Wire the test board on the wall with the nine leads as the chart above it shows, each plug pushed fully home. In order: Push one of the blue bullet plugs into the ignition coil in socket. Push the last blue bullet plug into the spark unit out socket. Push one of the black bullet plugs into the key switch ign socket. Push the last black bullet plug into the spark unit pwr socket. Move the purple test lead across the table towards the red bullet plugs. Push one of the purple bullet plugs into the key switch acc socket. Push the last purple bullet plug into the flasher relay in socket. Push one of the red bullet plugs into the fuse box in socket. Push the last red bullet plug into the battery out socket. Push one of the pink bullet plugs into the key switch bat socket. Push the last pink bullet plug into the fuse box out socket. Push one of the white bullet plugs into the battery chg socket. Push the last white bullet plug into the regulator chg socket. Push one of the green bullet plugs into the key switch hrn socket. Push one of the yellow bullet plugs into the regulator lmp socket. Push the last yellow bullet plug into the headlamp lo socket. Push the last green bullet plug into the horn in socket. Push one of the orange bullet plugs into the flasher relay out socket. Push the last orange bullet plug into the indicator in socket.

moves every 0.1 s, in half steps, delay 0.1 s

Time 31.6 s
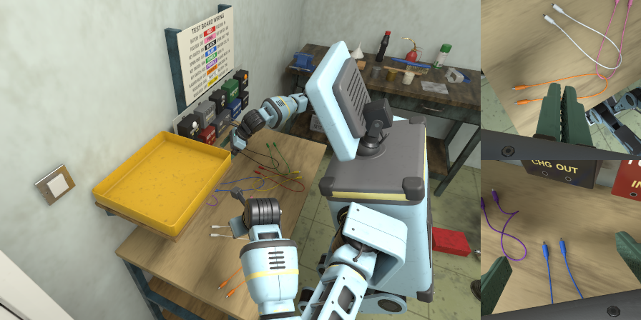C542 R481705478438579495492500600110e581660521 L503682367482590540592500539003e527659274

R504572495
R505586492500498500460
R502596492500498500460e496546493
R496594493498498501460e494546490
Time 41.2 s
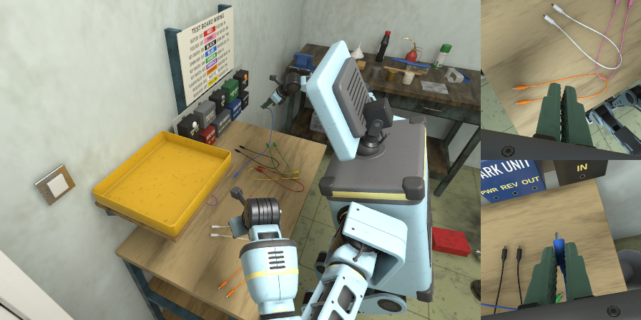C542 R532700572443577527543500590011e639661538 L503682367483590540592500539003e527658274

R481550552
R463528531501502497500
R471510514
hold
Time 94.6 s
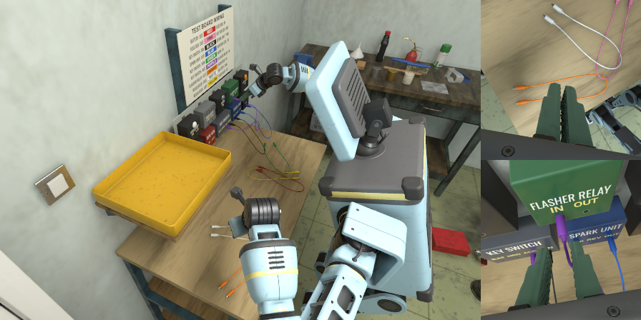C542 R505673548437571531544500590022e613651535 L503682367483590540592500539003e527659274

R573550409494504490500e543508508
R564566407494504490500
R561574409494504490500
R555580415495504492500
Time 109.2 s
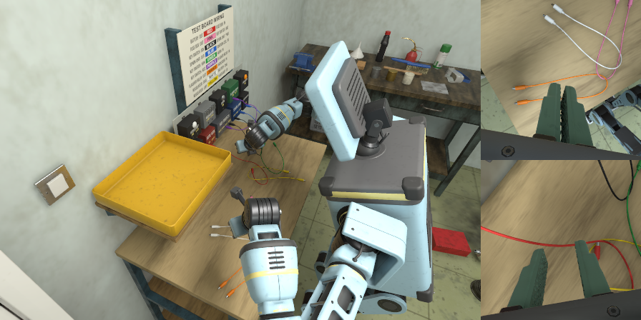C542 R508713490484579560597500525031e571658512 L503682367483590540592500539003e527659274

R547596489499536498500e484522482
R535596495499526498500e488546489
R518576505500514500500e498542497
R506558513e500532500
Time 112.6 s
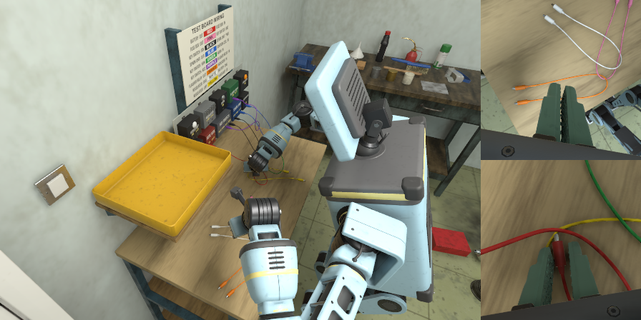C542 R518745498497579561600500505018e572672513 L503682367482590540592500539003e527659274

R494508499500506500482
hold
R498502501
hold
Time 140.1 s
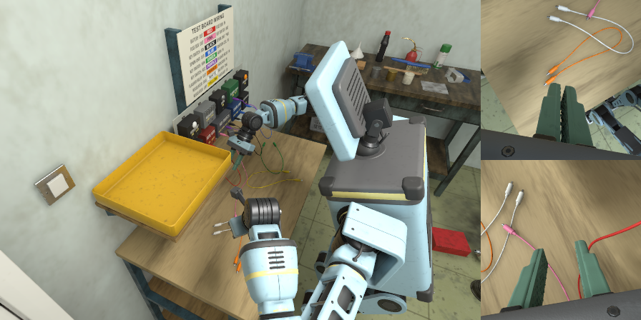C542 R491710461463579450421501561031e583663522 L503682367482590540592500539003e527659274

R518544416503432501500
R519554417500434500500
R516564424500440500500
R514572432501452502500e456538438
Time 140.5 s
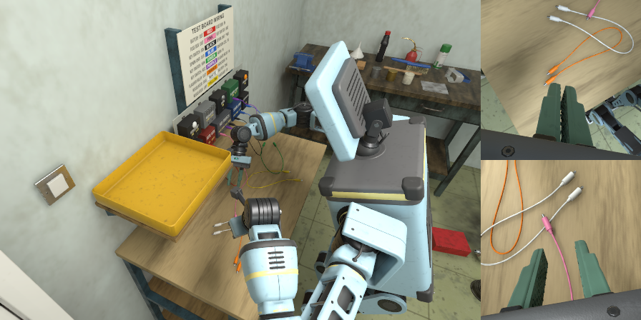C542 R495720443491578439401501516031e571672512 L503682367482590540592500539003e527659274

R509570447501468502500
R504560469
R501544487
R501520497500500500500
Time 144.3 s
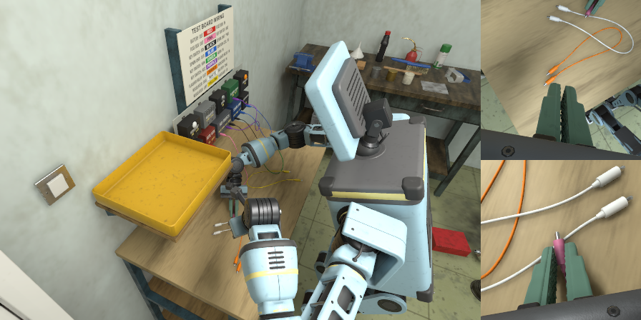C542 R495745426501579438400500498011e562686494 L503682367483590540592500539003e527659274

R506418510500506500500
R515404524500516500500e517442553
R518410548500534500500e540436579
R519428568500552500500
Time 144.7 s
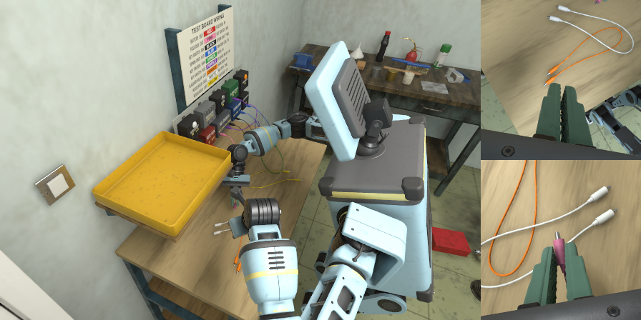C542 R497725431492579440401499511011e567674506 L503682367483590541592500539003e527659274

R510448579499562498500
R495460579499568498500
R484472576501570497500
R478472573501570497500e535446530
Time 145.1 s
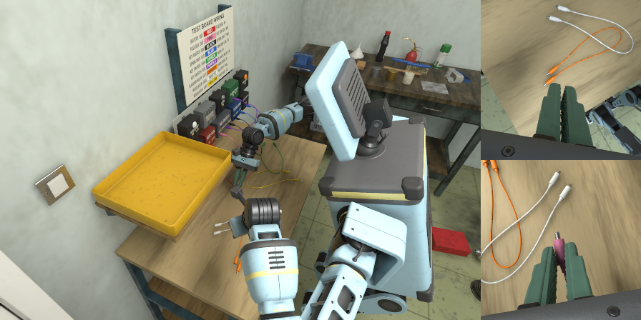C542 R498717446469580448414500551011e577667518 L503682367482590540592500539003e527659274

R476472574501570497500
R479474575501570497500
R483478577501572497500
R484478579502572499500
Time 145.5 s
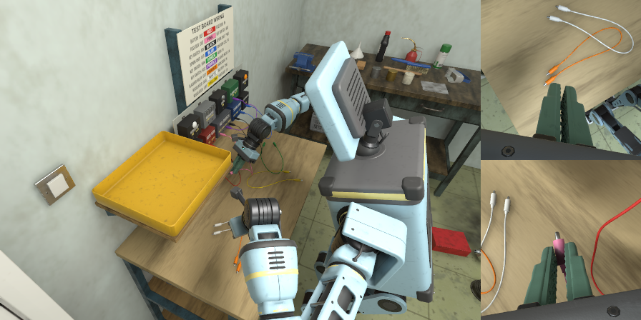C542 R493711462449581471451500587011e583657523 L503682367483590540592500539003e527659274

R486482580499570498500
R489484583499572498500e504476500
R491486586499572498500
R489486587501570497500
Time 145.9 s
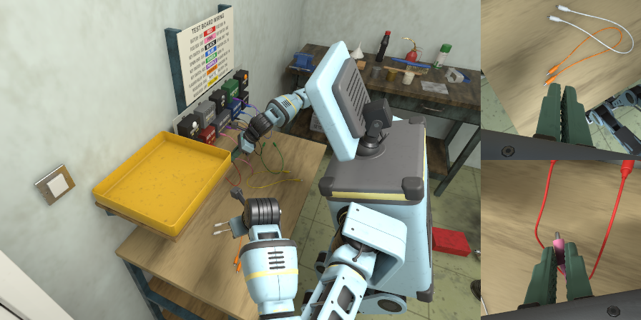C542 R490707482442581505508500600011e585651523 L503682367482590540592500539003e527659274

R481494586499562498500
R472500579500552500500
R463510557500532500500e473502479
R459512533
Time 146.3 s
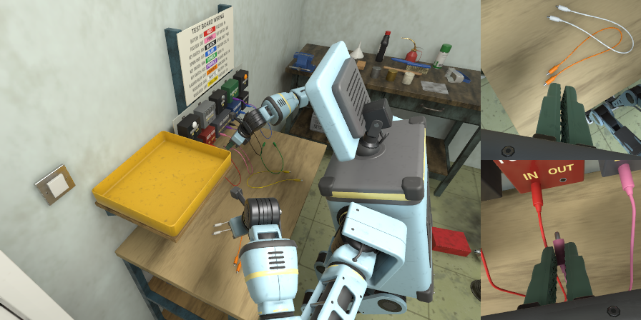C542 R486707497448582524542500591011e583651521 L503682367482590540592500539003e527659274

R474508514
hold
R500498500
hold
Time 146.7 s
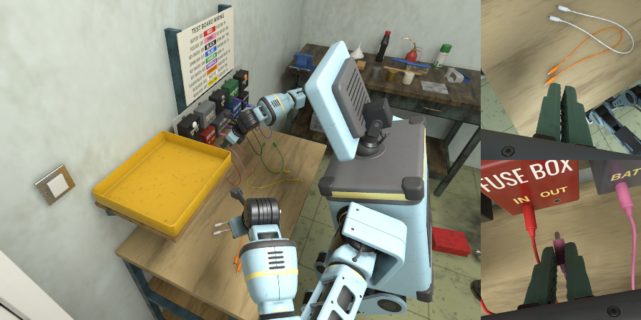C542 R481708500448582525544500590011e579652519 L503682367483590540592500539003e527659274

hold
hold
R499500498
R497500499
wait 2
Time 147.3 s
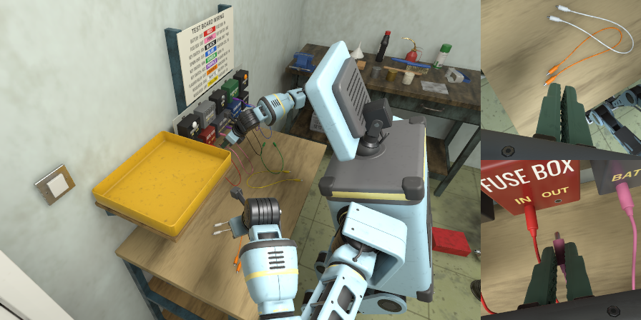C542 R481708500448582525544500590011e579652518 L503682367482590540592500539003e527659274

hold
R490500514499500498500
R480498524
R476498525
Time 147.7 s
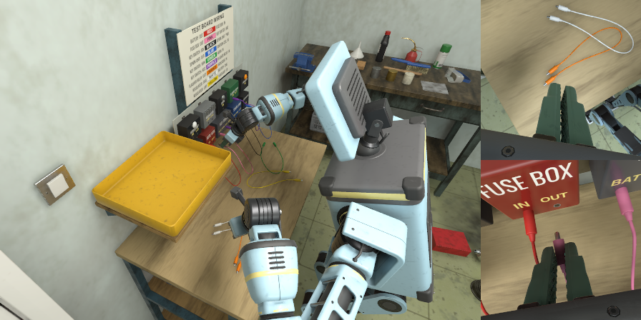C542 R479708502449582525544500590011e579652518 L503682367482590540592500539003e527659274

R476498518
R480498510
R485500507
R485500507501500502500
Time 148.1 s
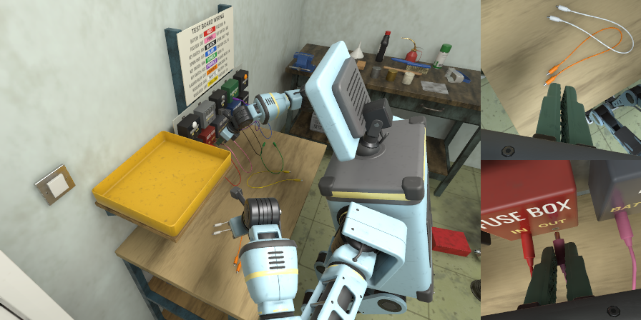C542 R475708505449582525544500590011e576653516 L503682367482590540592500539003e527659274

R484500508
R482500509502500503500
R480500510503500505500
R477498512503500505500
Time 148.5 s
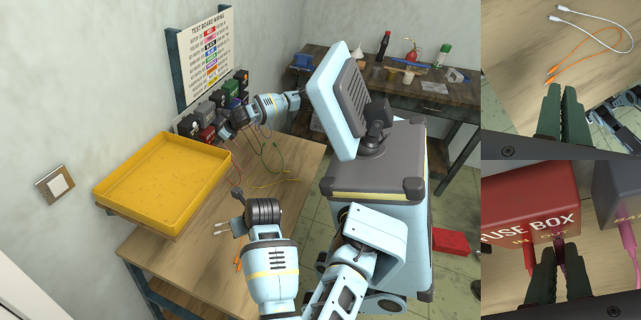C542 R472708506448582525544500590011e574654515 L503682367482590540592500539003e527659274

R475498513503500505500
R476498515503500508500
R478500514
R488500510500500504500
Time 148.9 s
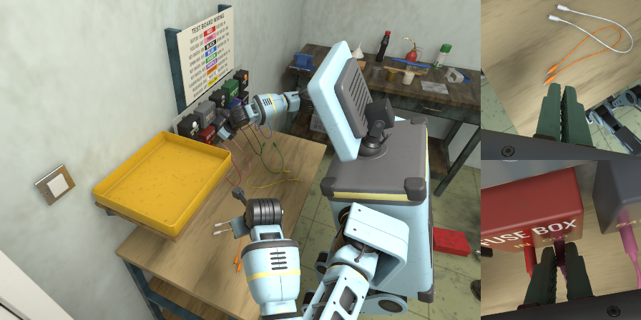C542 R471708507448582525544500590011e573655514 L503681367482590541592500539003e527659274

R496500505501500502500
R499500503500500500500e504492502
R501500502
hold
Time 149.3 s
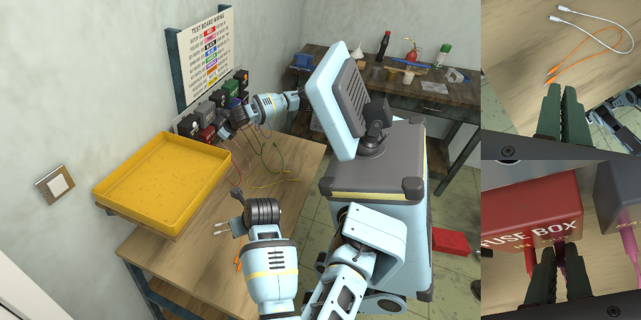C542 R471708507448582525543500590011e574654515 L503682367483590540592500539003e527659274

hold
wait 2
R501500502500502500511
hold
hold
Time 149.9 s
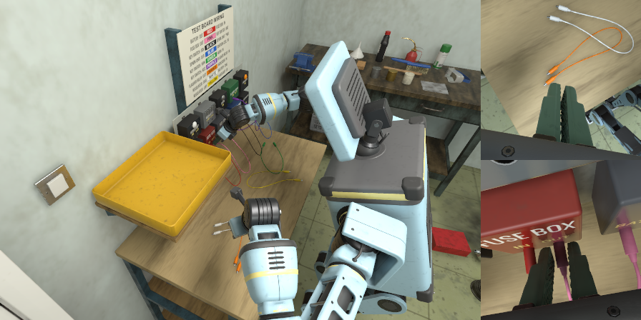C542 R472708507448582525544500590021e574654515 L503682367482590540592500539003e527659274

hold
R510494494
R528480485
R543470463500494500500
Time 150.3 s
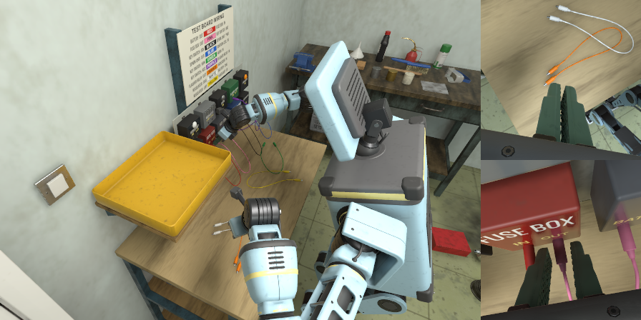C542 R474706506448582525544500590022e576652516 L503682367483590540592500539003e527659274

R550470433500484500500
R547484406500474500509e519476512
R538502388501466502500
R532518383501462502500
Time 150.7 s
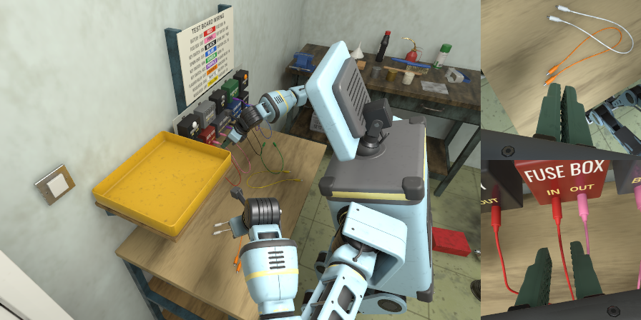C542 R484702487444581517528500596031e580648519 L503682367482590540592500539003e527659274

R531530381500460500500
R533534384500462500500
R534536386499464503500e481510486
R533538384499466503500
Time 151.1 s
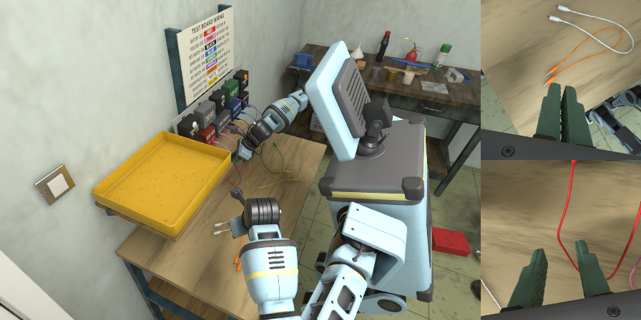C542 R491709463440580500500500600031e577651517 L503682367483590540592500539003e527659274

R529540385500468500500
R519542384500472500500
R504540384498474501500e450526447
R493540384498476501500e446526437
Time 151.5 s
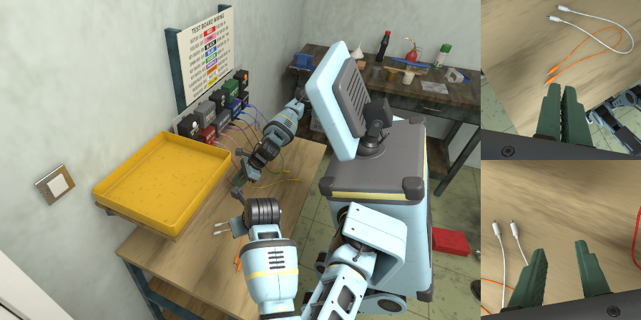C542 R495717438441580487479500598031e568656508 L503682367483590540592500539003e527659274

R482540386499478503500e447528427
R474544396501482502500e450534421
R470548408500486500500e458536427
R473556432500490500500e470542441
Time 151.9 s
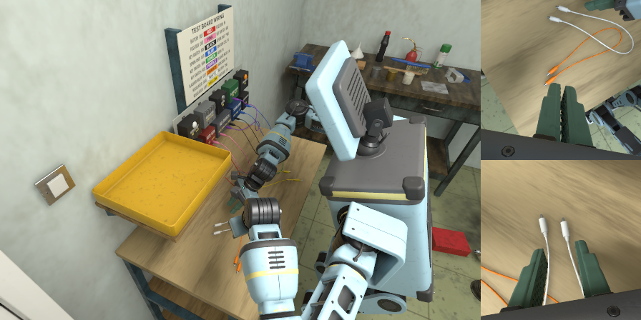C542 R490727415443579479466500594031e557663492 L503682367483590540592500539003e527659274

R478552465e484536463
R485536491
R494520502
R498504501
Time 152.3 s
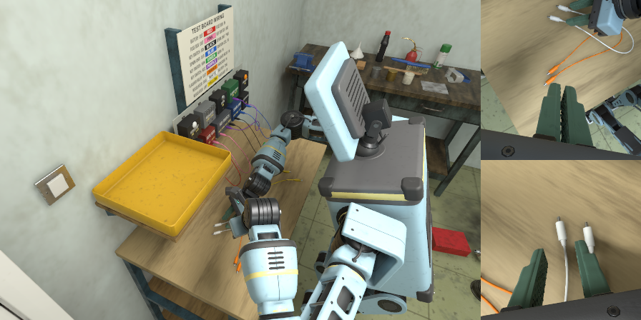C542 R486735410443579478464499593031e555669487 L503682367482590540592500539003e527659274

hold
hold
R491512496498500501494
R481526493
R475536490
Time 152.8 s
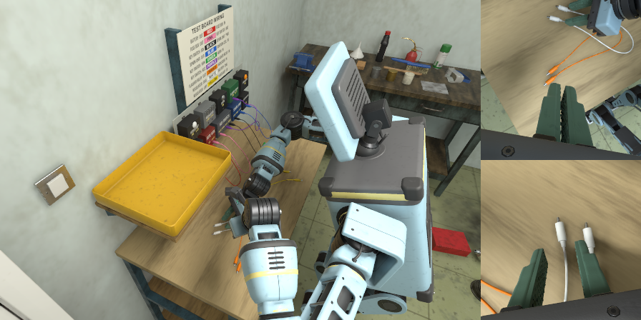C542 R485737410443579478464500593025e554671485 L503682367482590540592500539003e527659274

R472534489
R477530491
R482524495
R488520496
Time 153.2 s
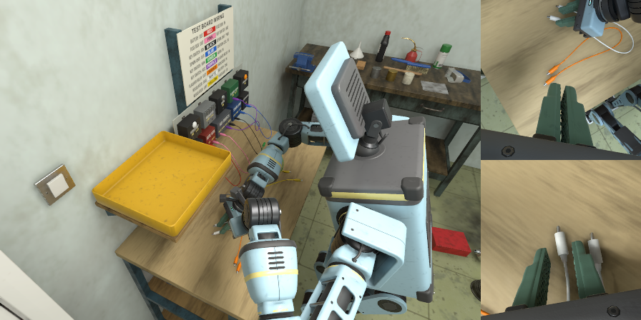C542 R480743408443579478464500593025e553675481 L503682367482590540592500539003e527659274

R489514498500500500475
R493508497
hold
hold
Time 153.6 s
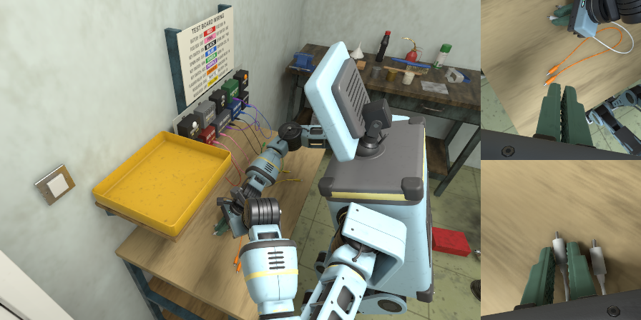C542 R478746407443579478463500593011e553677478 L503682367482590540592500539003e527659274

R500496500e500492500
R500476500e499478503
R503452505497502499500e500466514
R518436531493508497500
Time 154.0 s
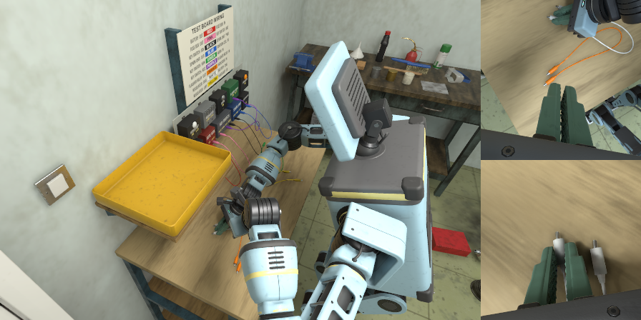C542 R478744407443579477464500593011e553675479 L503682367482590540592500539003e527659274

R535430559488518496500
R546434580483526496500
R551444588481530496500e549476597
R548450595476534496500e558482596
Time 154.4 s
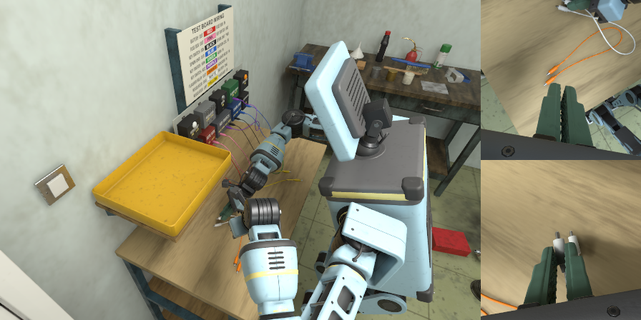C542 R486729420441578478478510597011e561667498 L503682367483590541592500539003e527659274

R539448599473538495500e564488590
R527448599472540497500e566494581
R513444599472542501500e564494571
R490442596472544504500e557498556
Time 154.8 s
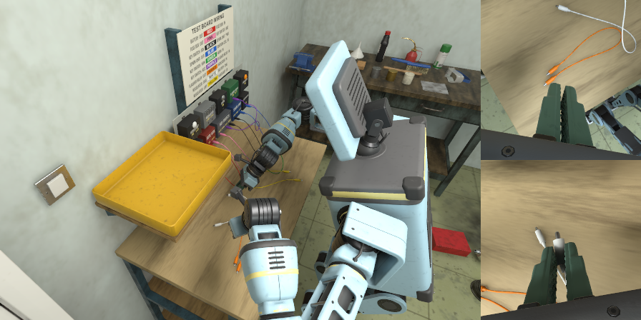C542 R493718441437575481505529596011e574665516 L503682367483590541592500539003e527659274

R468440591471544507500e543498539
R442444580474540507500e520496516
R419456566478534507500e494500494
R406476545485524507500e473504477
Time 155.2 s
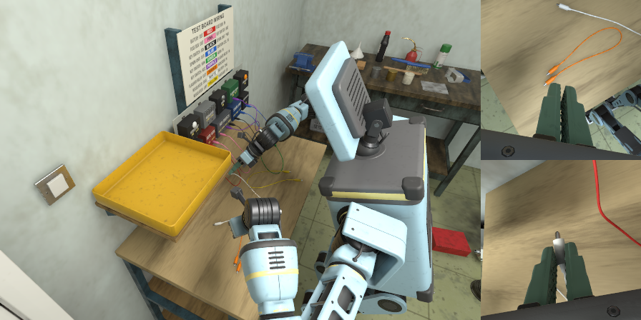C542 R487707457430570486529546584011e580665520 L503682367482590540592500539003e527659274

R406500531493514504500e461508465
R425516524498506504500e466512469
R448520519
R474514512
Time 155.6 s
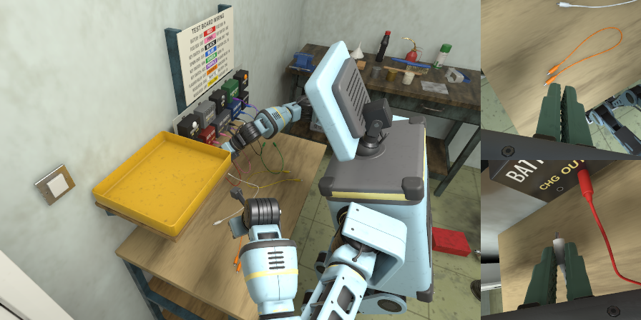C542 R467706466426566490537554576011e573667514 L503682367483590540592500539003e527659274

hold
hold
hold
R500502500
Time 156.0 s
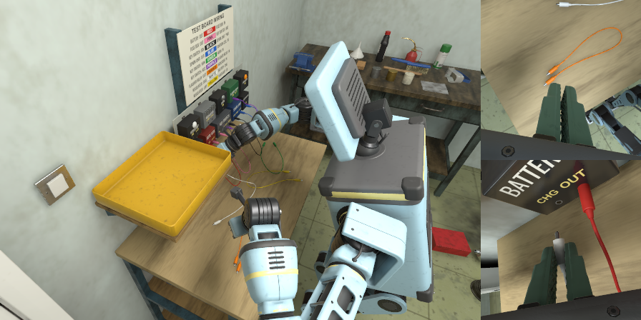C542 R465707467426566490537554576011e572667513 L503682367482590540592500539003e527659274

hold
R499502503
R489502512
R479506523
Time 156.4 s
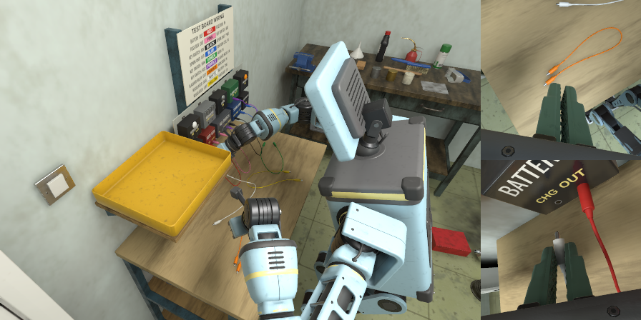C542 R465707467426566490537553576011e572667513 L503682367482590540592500539003e527659274

R473504522
R476502515
R480500510
R485500510
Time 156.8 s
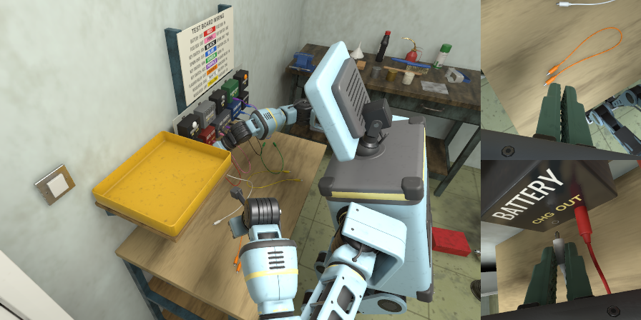C542 R460708471426566489537553576011e570668511 L503682367482590540592500539003e527659274

R485500510
R484500508
R483500511501502502500
R477500512502504503500
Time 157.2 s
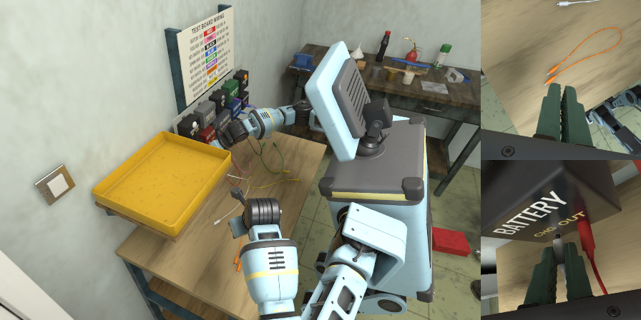C542 R457708473426566489537554576011e569668510 L503682367482590540592500539003e527659274

R474500514503504505500
R472500515503504505500e490496488
R475500516e494496490
R476500515e496498493
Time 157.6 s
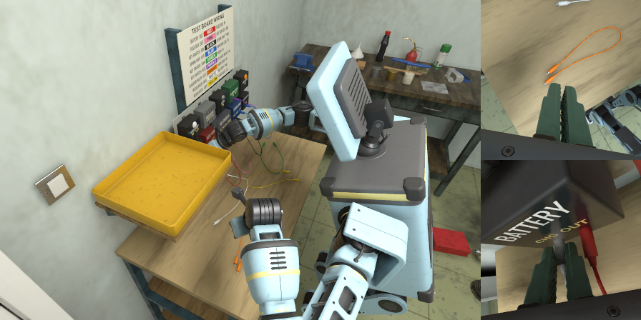C542 R456708473426566490537553576011e568668508 L503681367482590541592500539003e527659274

R486500511500502504500
R494502506499500503500
R498502504500500500500
R499502503
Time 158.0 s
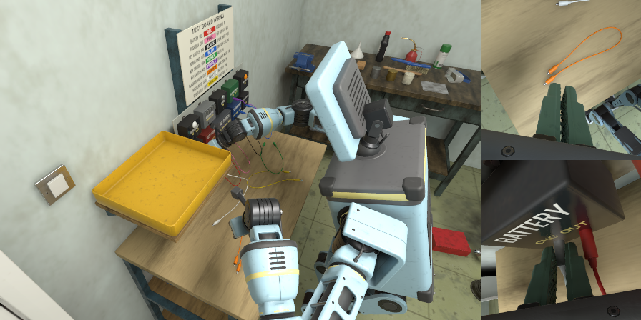C542 R456708473426566489537553576011e568668509 L503682367482590540592500539003e527659274

hold
hold
R499502503500500500511
hold
hold
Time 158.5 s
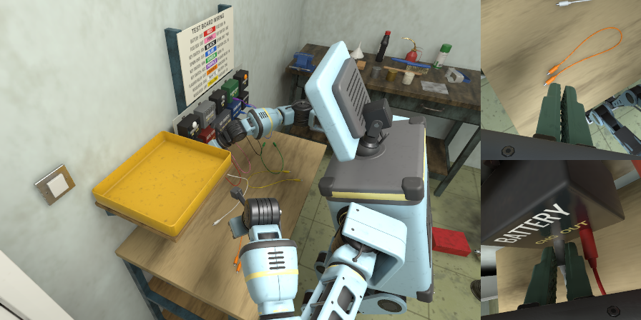C542 R456708473426566489537553576016e568668509 L503682367482590540592500539003e527659274

R500500500
R504498500
R522488498
R548478493502498499500
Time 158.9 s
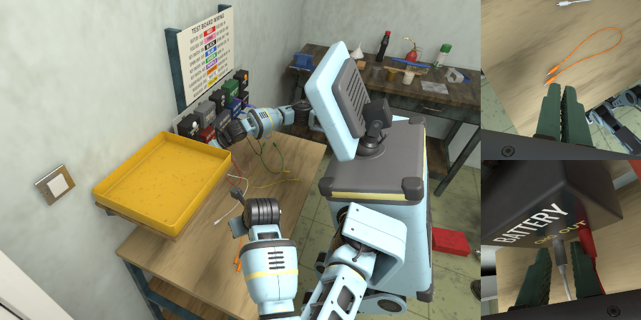C542 R457708473426566489537553576022e568668509 L503682367483590540592500539003e527659274

R576476478506486498500e543478546
R594484462512472497509e545476545
R593502446521456496500e540482536
R581520437528444499500e526490522
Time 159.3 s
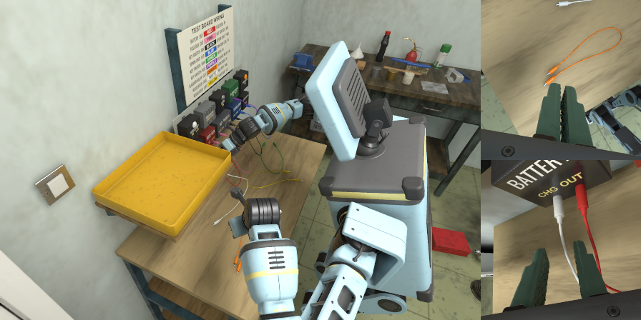C542 R473703468428568484526547584031e576664517 L503682367482590541592500539003e527659274

R565536431530440502500e511496510
R550540430529438505500
R539550428529438508500
R526552425528438511500
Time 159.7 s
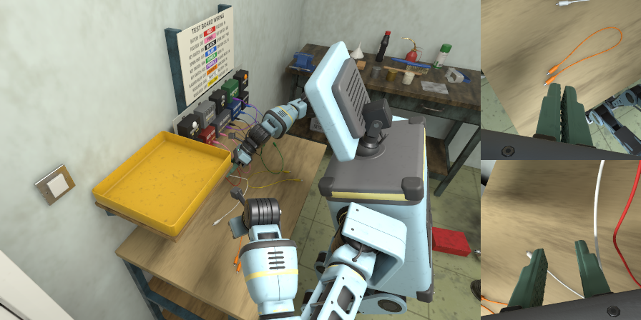C542 R487712451438572468479525595031e579663520 L503682367482590540592500539003e527659274

R515560419526438514500
R502564418522440517500e462520462
R490568421518448517500e457524454
R481566429514458515500
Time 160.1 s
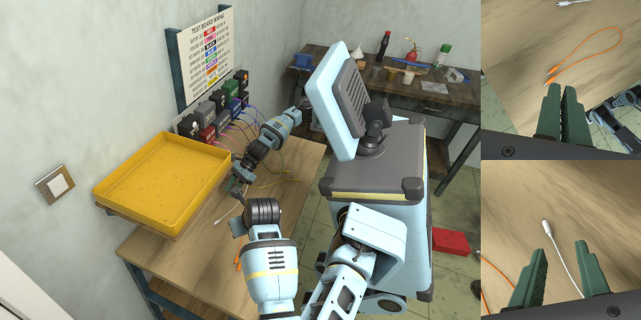C542 R488724436446572456443507582031e573667515 L503682367482590540592500539003e527659274

R481562451508476509500
R484550475
R492530491
R496510498500500500500
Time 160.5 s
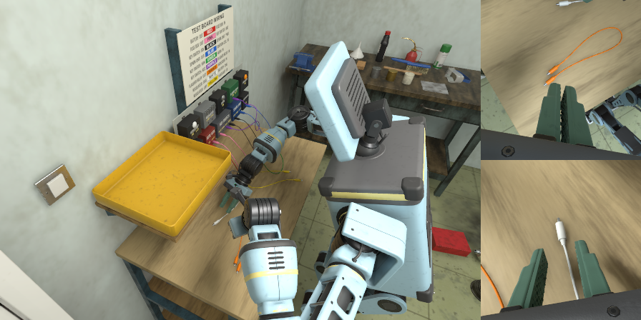C542 R485736427449571451431500572031e566674506 L503682367482590540592500539003e527659274

hold
hold
R491510494500498500494
R483522485498496501500
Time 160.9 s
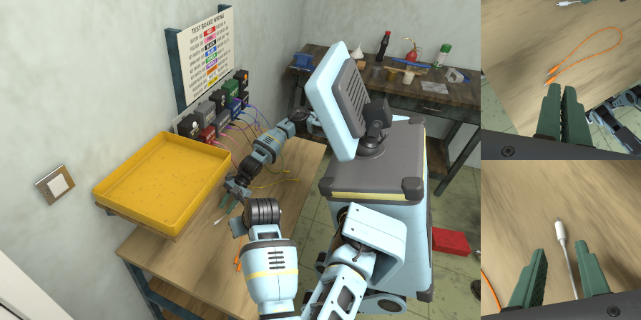C542 R484736427449571451431500572030e566675505 L503682367482590540592500539003e527659274

R479530478498496501500
R477530479500498500500
R478526481
R485522484
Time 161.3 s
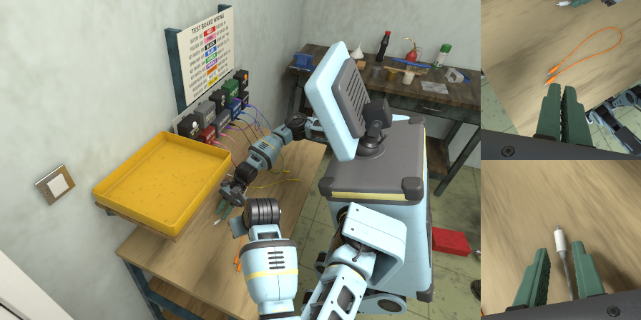C542 R479743422450571450429500570025e562680498 L503682367482590540592500539003e527659274

R488516489
R490512492500500500475e492502484
R495508496
hold
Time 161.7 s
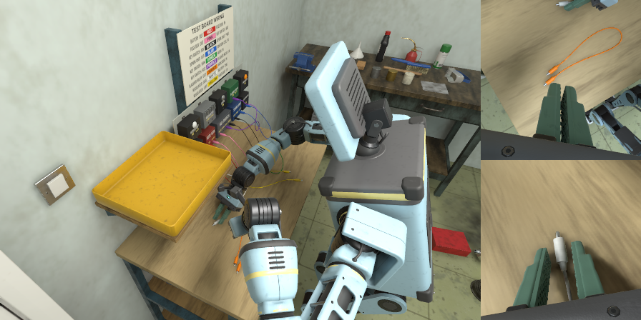C542 R477746420450571450429500570012e561681494 L503682367482590540592500539003e527659274

hold
R502498499
R507476496
R514448496
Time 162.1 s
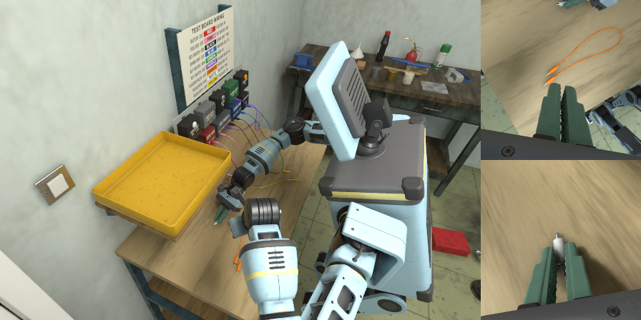C542 R477745420451571450429500570011e561681494 L503682367483590540592500539003e527659274

R530420507500504500500
R549406521500510500500
R558406546500518500500
R559420571499526498500e555452576
